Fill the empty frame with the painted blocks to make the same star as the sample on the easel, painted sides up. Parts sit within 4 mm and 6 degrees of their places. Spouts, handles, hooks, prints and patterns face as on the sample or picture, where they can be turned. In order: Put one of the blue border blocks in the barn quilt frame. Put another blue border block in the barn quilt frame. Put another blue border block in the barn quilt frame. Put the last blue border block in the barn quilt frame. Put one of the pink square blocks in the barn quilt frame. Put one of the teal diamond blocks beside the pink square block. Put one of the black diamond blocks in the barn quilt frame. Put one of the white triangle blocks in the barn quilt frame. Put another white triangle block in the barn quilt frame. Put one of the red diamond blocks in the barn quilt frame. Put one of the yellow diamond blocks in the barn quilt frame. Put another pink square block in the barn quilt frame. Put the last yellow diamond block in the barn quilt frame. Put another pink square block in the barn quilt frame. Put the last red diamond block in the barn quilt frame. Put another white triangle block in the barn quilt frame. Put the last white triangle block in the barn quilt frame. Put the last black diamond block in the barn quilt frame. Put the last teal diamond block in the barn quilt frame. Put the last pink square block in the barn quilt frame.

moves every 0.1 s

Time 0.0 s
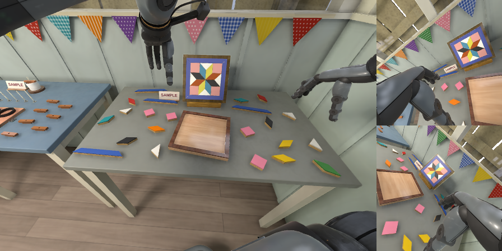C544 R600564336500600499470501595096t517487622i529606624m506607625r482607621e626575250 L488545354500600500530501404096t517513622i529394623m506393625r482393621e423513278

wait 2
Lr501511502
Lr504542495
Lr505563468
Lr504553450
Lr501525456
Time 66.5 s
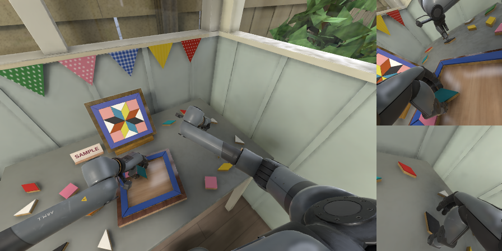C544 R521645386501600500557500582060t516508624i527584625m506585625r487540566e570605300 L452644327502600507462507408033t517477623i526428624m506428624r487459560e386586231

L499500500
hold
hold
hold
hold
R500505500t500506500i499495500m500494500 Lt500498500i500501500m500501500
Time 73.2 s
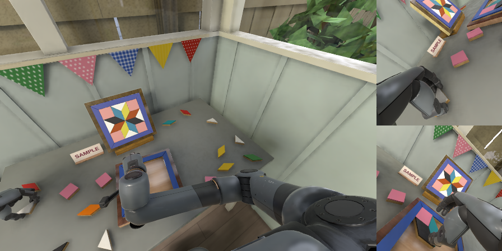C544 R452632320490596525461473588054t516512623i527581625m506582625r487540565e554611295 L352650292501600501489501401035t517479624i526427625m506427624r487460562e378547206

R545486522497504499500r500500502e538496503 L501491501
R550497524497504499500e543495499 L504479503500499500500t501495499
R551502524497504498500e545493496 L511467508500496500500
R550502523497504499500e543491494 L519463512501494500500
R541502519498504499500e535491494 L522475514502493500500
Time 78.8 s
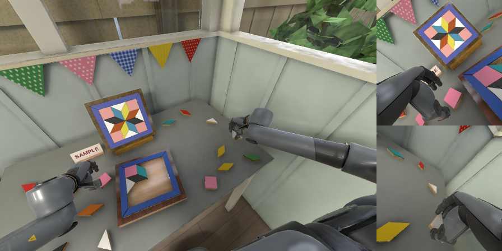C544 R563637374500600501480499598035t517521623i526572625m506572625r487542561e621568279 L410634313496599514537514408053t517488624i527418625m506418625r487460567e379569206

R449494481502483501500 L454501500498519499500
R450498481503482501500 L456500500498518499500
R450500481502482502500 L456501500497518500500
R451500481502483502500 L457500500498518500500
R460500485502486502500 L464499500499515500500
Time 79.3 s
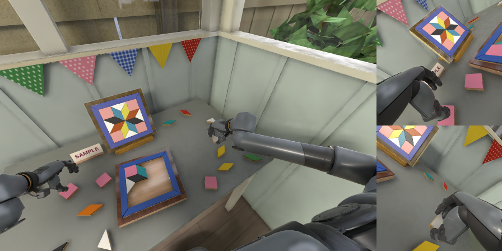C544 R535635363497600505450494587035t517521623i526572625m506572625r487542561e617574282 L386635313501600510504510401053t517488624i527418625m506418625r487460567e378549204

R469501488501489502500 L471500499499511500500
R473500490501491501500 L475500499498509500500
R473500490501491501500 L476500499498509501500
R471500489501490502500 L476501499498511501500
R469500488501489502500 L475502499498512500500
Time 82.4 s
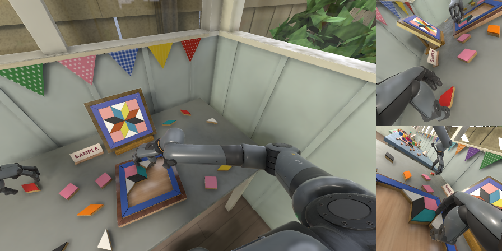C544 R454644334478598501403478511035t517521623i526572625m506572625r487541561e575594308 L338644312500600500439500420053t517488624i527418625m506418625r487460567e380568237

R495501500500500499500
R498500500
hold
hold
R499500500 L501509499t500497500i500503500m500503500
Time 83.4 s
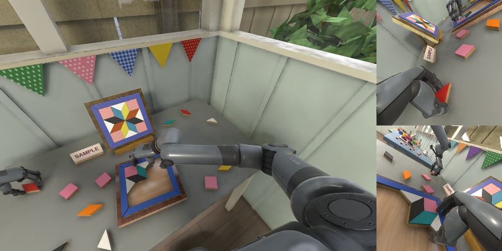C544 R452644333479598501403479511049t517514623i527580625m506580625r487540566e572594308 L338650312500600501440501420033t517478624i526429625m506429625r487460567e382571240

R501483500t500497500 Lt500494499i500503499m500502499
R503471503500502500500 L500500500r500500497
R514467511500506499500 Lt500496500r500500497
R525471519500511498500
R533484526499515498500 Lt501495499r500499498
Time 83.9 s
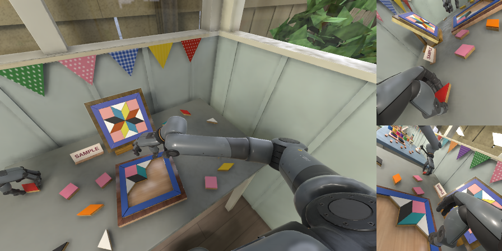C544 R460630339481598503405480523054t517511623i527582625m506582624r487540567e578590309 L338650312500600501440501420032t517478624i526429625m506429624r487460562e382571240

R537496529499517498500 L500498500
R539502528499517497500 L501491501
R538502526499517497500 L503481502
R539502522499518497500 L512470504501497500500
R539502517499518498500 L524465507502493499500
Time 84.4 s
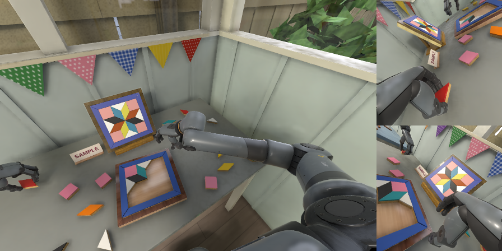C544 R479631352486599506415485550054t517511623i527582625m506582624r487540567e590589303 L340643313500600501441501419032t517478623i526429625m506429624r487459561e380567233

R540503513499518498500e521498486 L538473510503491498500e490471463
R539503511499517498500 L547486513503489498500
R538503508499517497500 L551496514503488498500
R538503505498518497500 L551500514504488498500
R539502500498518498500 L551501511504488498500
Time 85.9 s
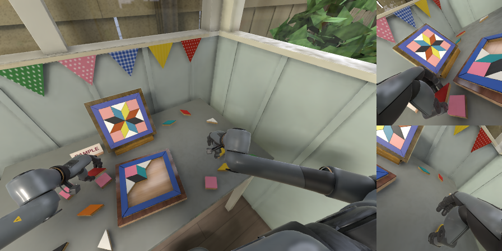C544 R534635347499600503481497598054t517511623i527582625m506582624r487540567e618582275 L409636321501598517494517402032t517478623i526429625m506429624r487459561e379568207

R539505471497517499500 L552500493505487500500
R534513475497515499500 L552500491504488501500
R526522481498511499500 L552500488504488501500e522547503
R515523490499507499500 L551501487504488501500e526545506
R507519496 L550501486503488501500e530544508
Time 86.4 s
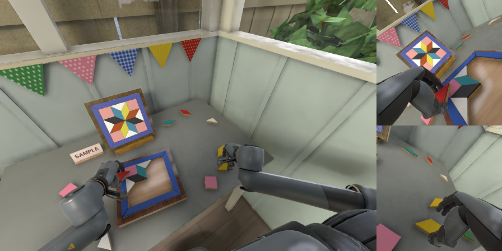C544 R549642336500600500505500600054t517511623i527582625m506582624r487540567e623578262 L436635316495597525517526405032t517478623i526429625m506429624r487459561e390594207

R502511499 L546501486503489501500e531539509
L541502487503491501500
L530503490502494501500
L519504493501496501500
R499500500 L509504497
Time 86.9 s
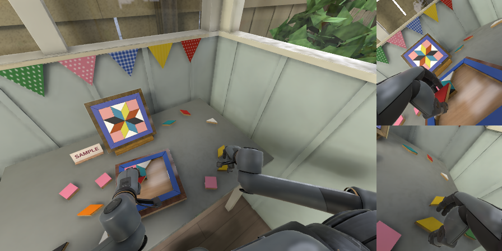C544 R550645335501600499505501600054t517511623i527582625m506582624r487540567e623579261 L455637310490595529532530410032t517478623i526429625m506429624r487459561e404610210

hold
L500501500
hold
hold
L500503499500499500500
L500507498
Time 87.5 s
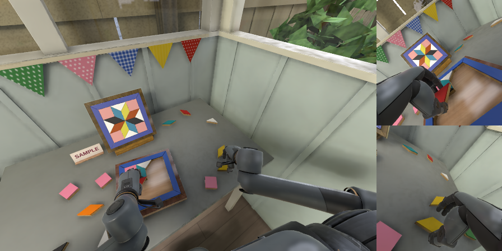C544 R550645335501600499505501600054t517511623i527582625m506582624r487540567e623579261 L455638310490595528532530410032t517478623i526429625m506429624r487459561e405611210

L499512499
L499514500
L499510500
L498505500
L498502501
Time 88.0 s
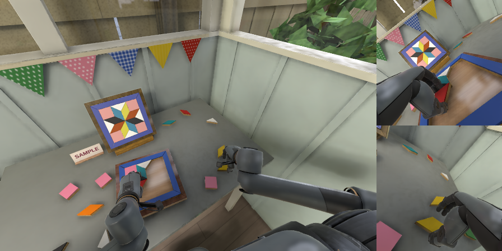C544 R550645335501600499505501600054t517511623i527582625m506582624r487540567e623579261 L454643310490595528532530410032t517478623i526429625m506429624r487459561e405611208

hold
hold
hold
R500508500t500507500i499495500m500494500 L500499500t500498500i500501500m500501500
R500516501t500512500i499489500m500489500 L499499501t501500500i500501500m500501500
R500515501t500512500i499488500m500488500 L499498503t500501500i500499500m500499500
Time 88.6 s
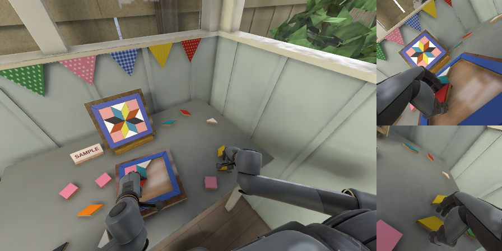C544 R550649335501600499505501600044t517517623i526577625m506577625r487540567e622581261 L454643310490595528532530410033t517478624i526429625m506429625r487459561e405611209

R500510500t500503500i500496500m500496500 L499498503t500502500i500498500m500498500
Rt500503499i500498499m500498499r500500498 L499497502t500502500i500497500m500497500
Rr500500497 L499495501t500503500i500497500m500496500
Rt500504500 L496484502499501500500t500508500i501492500m500492500r500500502e492495505
Rr500500497 L489474505499503500500t500513500i501487500m500487500r500501504
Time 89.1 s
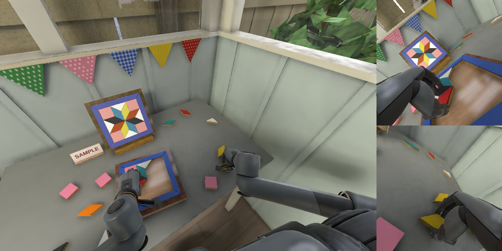C544 R550651335501600499505501600033t517522623i526571624m506571624r487540564e621583261 L453639311490595528532530410042t517483624i526424625m506424625r487459561e404610210

Rr500500497 L473477512497508499500t500512500i501488500m500488500r500501504
Ri500498500m500498500 L459486519495512498500r500500503
Rr500501498 L451494520495514498500r500500502
R499498500t500503499m500497500 L447499517495515499500e465450494
R499489500 L446501512494516499500
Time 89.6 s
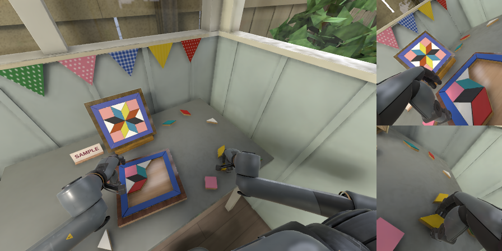C544 R550651335501600499505501600033t517522624i526571624m506571624r487541561e622583261 L433633320497598521511522403065t517494624i527412625m506412625r487460566e388591209

R497478501500499500500 L446501507494516499500
R487468504501495500500e502488512 L446501502494516499500
R475463508503491500500e499491519 L447501496494516500500
R467474511504488500500 L451501492494515500500
R462489513503486501500 L455501489495514500500
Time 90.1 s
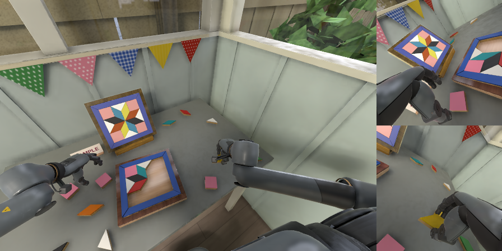C544 R540636339501600503493497600033t517522623i526571624m506571625r487541561e621580268 L405634319501599510481510402066t517495624i527412625m506412625r487460566e377561208

R461497512503484501500 L457501485495513500500
R460499510504484501500 L458502481495512501500
R459500507504484502500 L463506480495512501500
R456499505504483502500 L471516482496511501500
R455499503504482502500 L480522487497508500500
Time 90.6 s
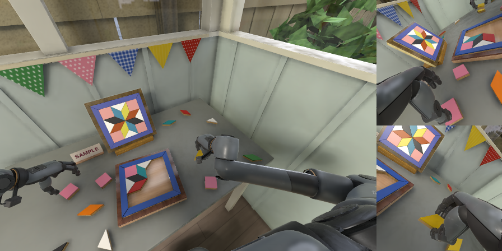C544 R518636344497600509464490593033t517522623i526571624m506571625r487541561e611589279 L384638311501600503460503408066t517495624i527412625m506412625r487460566e377549209

R454500501504482503500e481511519 L489522493498504500500
R455501498504482503500e482509518 L497515498
R456500494504482504500
R456499491503482504500 L501501499
R456500488503482504500
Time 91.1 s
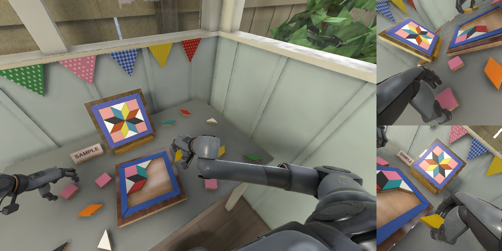C544 R493636342488598514436482575033t517522623i526571624m506571625r487541561e600595289 L381644309501600501457501410066t517495624i527412625m506412625r487460566e377553210

R455500485503481504500
R456500483503482504500
R458501481502483504500
R461502480502484504500e480503513
R468504483502486504500
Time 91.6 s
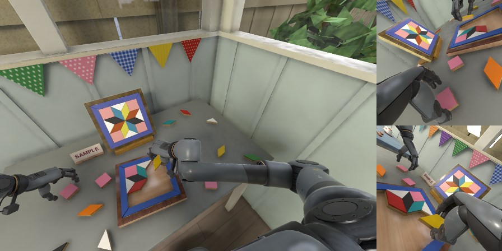C544 R469636333477596513417474549033t517522623i526571624m506571625r487541561e589599296 L381644308501600501457501410066t517495624i527412625m506412625r487460566e377553210

R479508489501491503500
R489508494500495501500
R496505498
hold
hold
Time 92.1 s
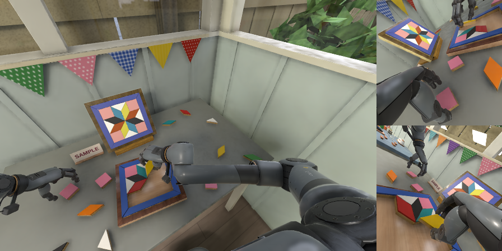C544 R463639329474596511413471540033t517522623i526571624m506571625r487541561e585600298 L381644308501600501457501410066t517495624i527412625m506412625r487460566e377553210

hold
R501503501501499500500
R502507501502498500500
R501512500
R500514500
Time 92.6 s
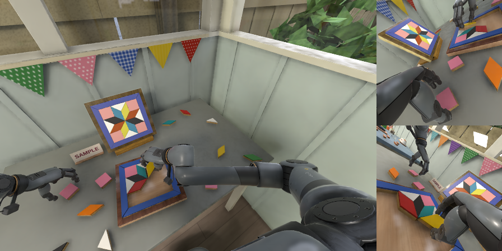C544 R463642330474596513412471538033t517522623i526571624m506571625r487541561e585600297 L381644308501600501457501410066t517495624i527412625m506412625r487460566e377553210

R498511500
R497505500
R497501499
hold
hold
hold
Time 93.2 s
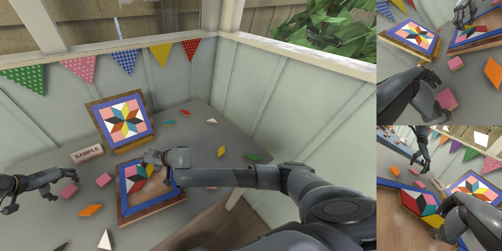C544 R462645330474596513412471538033t517522623i526571624m506571625r487541561e584602296 L381644308501600501457501410066t517495624i527412625m506412625r487460566e377553210

R500499500t500502500i500499500m500499500 L500509500t500494500i500505500m500506500
R498499500t499500500i500499500m500499500 L500517500t500489500i499510500m500511500
R497498500t500499500i500501500m500501500 L500516500t500488500i499511500m500512500
R497498500t500498500i500502500m500502500 L500510500t500499500i500500499m500501500
R499497500t501498500i500503500m500503500 Lt500496500i500501500m500501500r500500498
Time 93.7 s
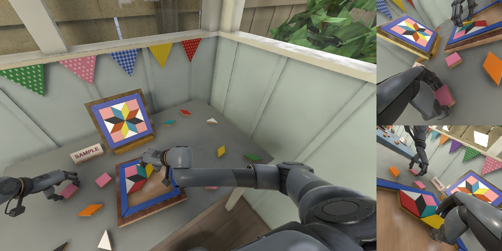C544 R461644330474596513412471538035t516520623i526572624m506572625r487541561e583602296 L381650309501600501457501410048t517486624i526421625m506422625r487460566e377557211

R500495500t500497500i500504500m500504500 Lr500500497
R501483500t500494500i501507500m500508500r500499503 Li500502500m500503499
R504472501t500494500r500499504 Lt500496499i500503499m500503499r500500497
R515467505499498499500i500505500r500499505 Lt500495499m500504499
R529470509499496497500 L500498500i500502500r500499498
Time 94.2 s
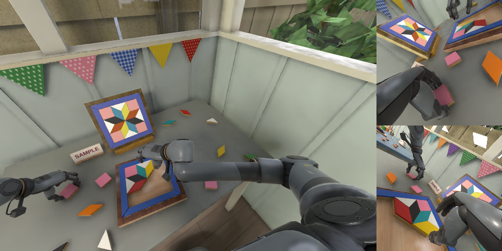C544 R464634330474596512412471538050t517514623i527579624m506580625r487540564e587596300 L381650309501600501457501410047t517485623i526421624m506422624r487460562e377557211

R541482513498495496500r500500502 L501490500m500503500
R546496514498495496500 L505481500499501501500
R549502516498494496500 L515471499499505501500
R549503516498494495500 L527467497498508501500
R548503516498494495500 L538475496497511501500
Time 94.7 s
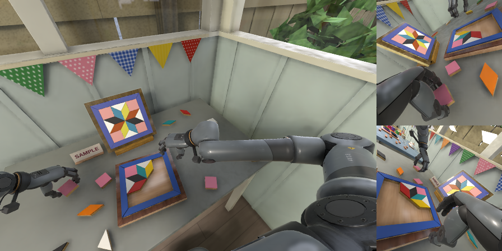C544 R488631338481598507407479529051t517513623i527580624m506581625r487540566e604573301 L387639308499600499451499413047t517485623i526421625m506422625r487459561e377550209

R548503515498494495500 L547486495496513502500
R548503516498495495500 L551495494496515502500
R548504517498495495500 L552499494497515502500
R548504516498495494500 L553501494497515502500
R548503515499494494500e505489495 L552500494497515503500e499513514
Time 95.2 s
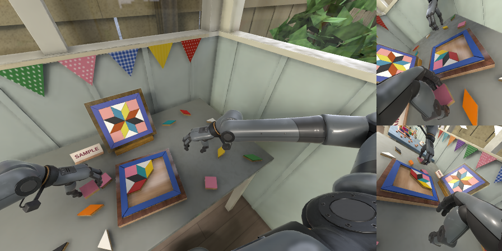C544 R514633347489599502403489520051t517513623i527580624m506581625r487540566e612553296 L413636304494600494430491429047t517485623i526421625m506422625r487459561e377552212

R549503515499494495500e506485491 L553500494497515503500e499514517
R549504514498494495500 L553500494497515503500e500519520
R548506515499494495500 L553500494498515503500
R544511514499494495500 L552501494498515503500
R535519511499496496500 L547501494498514502500
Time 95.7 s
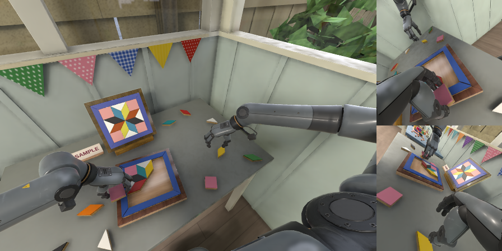C544 R540636355498600500400498509051t517513623i527580624m506581625r487540566e614549292 L441636301485599492414483451047t517485623i526421625m506422625r487459561e377563223

R523525507499497497500 L539502495499512502500
R512524503 L527504497499508502500
R504516501 L517505497499504501500
R500508500 L507503498500502500500
L502502499
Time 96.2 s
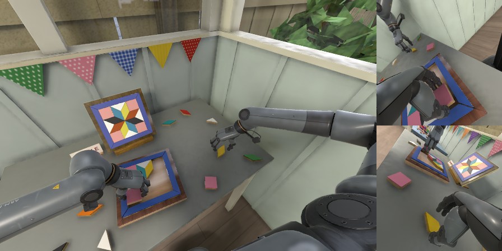C544 R547646356500600499400500507051t517513623i527580624m506581625r487540566e613554294 L454637299481598493409480464047t517485623i526421625m506422625r487459561e380571231

hold
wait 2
R500500500
hold
L499503499500501501500
L499506499500502501500
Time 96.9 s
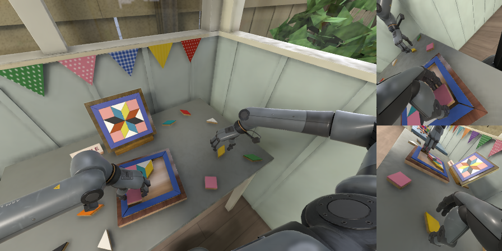C544 R547646356500600499400500507051t517513623i527580624m506581625r487540566e614554294 L454638299481598493409480464047t517485623i526421625m506422625r487459561e380571232

L499511499
L500514499
L500511499
L500506499
hold
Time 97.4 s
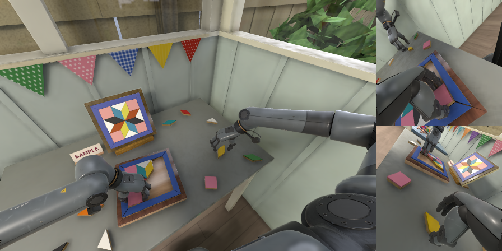C544 R547646356500600499400500507051t517513623i527580624m506581625r487540566e614554294 L454643298480598493409479465047t517485623i526421625m506422625r487459561e381574232

hold
hold
R501508500t500506500i499495500m500494500 L499499499t500498500i500501500m500502500
R501516499t500512500i499489500m500488500 Lt499500500i500501500m500501500
R500516499t500512500i499488500m500488500 L499499499t500501500i500499500m500499500
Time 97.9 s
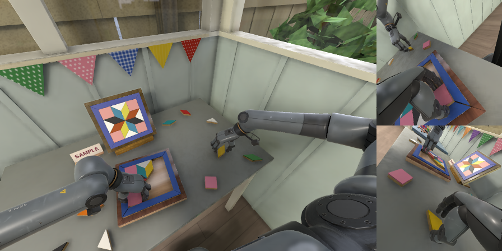C544 R547650356500600499400500507037t517520623i526573625m506573625r487540566e613556294 L454643298481598493408479465048t517486623i526421625m506421625r487459561e381574231

R500510500t500502500i500499500m500499499 L499498499t500502500i500498500m500498500
R500504500t500503500i500499500m500499499r500500498 L499497499t500502500i500497500m500497500
Rm500500499r500500497 L499494500t500503500i500497500m500497500
Rm500497500 L499484502t500508500i501493500m500492500r500500502
Rt501504499i500498500m500497500r500500497 L497474505500498499500r500501504
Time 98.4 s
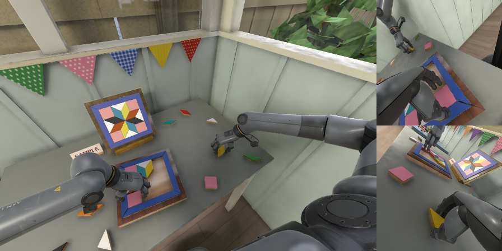C544 R547652356500600499400500507033t517522624i526572625m506571624r487540564e613557295 L453638298481598494409480465060t517491624i527415625m506415625r487459562e380571231

Rt501505499i500497500 L490472515501493498500r500501504
R500498500r500501498 L483477526501488497500r500500503
R499490499r500501498 L479488533502486495500r500500502
R496480498m500497499 L477498536503485495500
R488469493500498501500 L477503537503484495500
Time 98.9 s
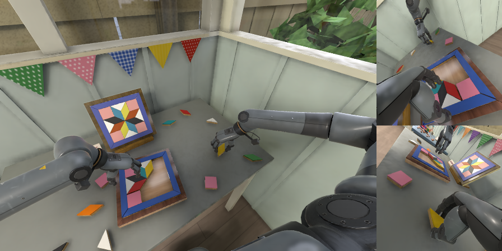C544 R546646355500600499400500506032t517523624i526572625m506571625r487541561e613555294 L444631314490599493418488444066t517495623i527412625m506412625r487460566e379567231

R478464486500496502500 L477504536503484495500
R468473479500494503500e501488498 L477504535504484496500
R460485475500493504500e497495504 L478505534504485497500
R455494473500492505500 L480505532504486497500e503505507
R455498473500492505500 L484503527504489497500
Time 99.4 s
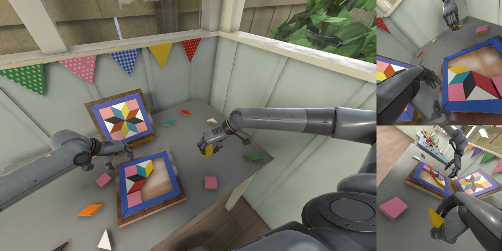C544 R526636344493600500400493494032t517522624i526572625m506571624r487541560e613551294 L433633333499600497436497423066t517495623i527412625m506411625r487460566e381572235

R455500473500492505500 L488502518503492499500
R456501472500492505500 L493501510502495500500
R455500472499492505500 L497500505501497500500
R455500472499492505500
R454500473499492505500e482516517
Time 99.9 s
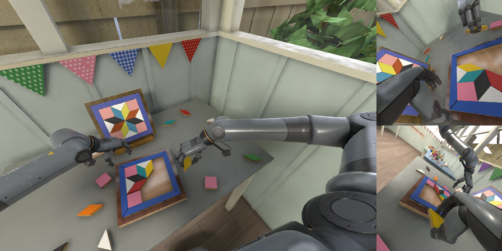C544 R501636328485599497403485479032t517522624i526572625m506571624r487541560e607559301 L430633337500600499441499419066t517495623i527412625m506411625r487460566e381573236

R455500473499492505500
R455500473499493505500
R455500473499493505500t499504499
R455500472499492505500
R456500473499492505500e470518515
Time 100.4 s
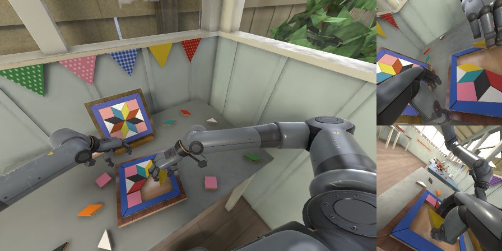C544 R477636314477597492409476466032t516522623i526571625m506571624r487541560e594569310 L430633337500600500441499419066t517495623i527412625m506411625r487460566e381573236

R460502476499493504500e470516513
R466505479499494504500e473514510
R477507486499496503500e481513505 L500500500
R487508492500498502500
R495505497
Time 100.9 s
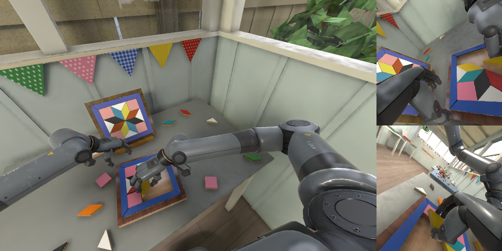C544 R463639305473596489413471459032t516522623i526571625m506571624r487541560e582577315 L430633337500600500441500419066t517495623i527412625m506411625r487460566e382573236

R499502499
hold
Rt501505499i500498499
hold
hold
R501503500499502500500
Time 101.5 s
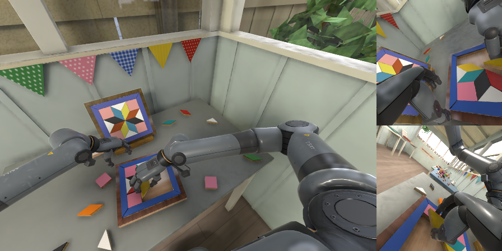C544 R463639306473596489413471459032t516522623i526571624m506571624r487541560e581577314 L430633337500600500441500419066t517495623i527412625m506411625r487460566e382573236

R500507499499504500500
R500512499
R499514499500501500500
R499511499500501500500
R498505499
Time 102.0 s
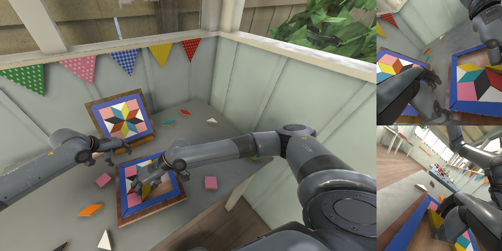C544 R463645305473596489412471463032t516522623i526571624m506571624r487541560e581580313 L430633337500600500441500419066t517495623i527412625m506411625r487460566e382573236

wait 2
R500500499
hold
Rt501503500m500498500
R499499500t500501500i500499500m500499500
Rt500499500i500501500m500501500
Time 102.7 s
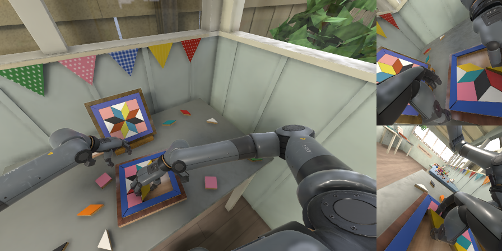C544 R462645305473596489412471463033t516521623i526571624m506571625r487541560e581580313 L430633337500600500441500419066t517495623i527412625m506411625r487460566e382573236

R498498499t500499500i500502500m500502500
R498498498t500498500i500503500m500502500
R498497499t500498500i500503500m500503500
R500495500t500494500i501506500m500507500r500500502
R502484501t500489500i501510500m500512500r500499504
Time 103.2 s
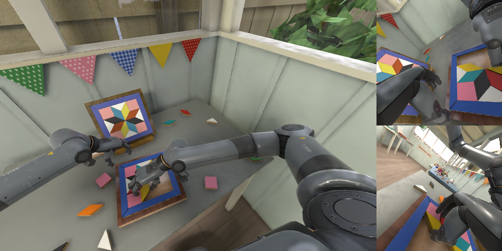C544 R462643305473596489412471463043t516517623i526577625m506577625r487541561e580580314 L430633337500600500441500419066t517495623i527412625m506411625r487460566e382573236

R507473505500501499500t500487500i501512500m500513500r500499505
R519472514501504497500
R530479523502506496500r500500502
R539490527502508495500r500500501e530475491
R544499526501509494500i500501500r500500501e530476488
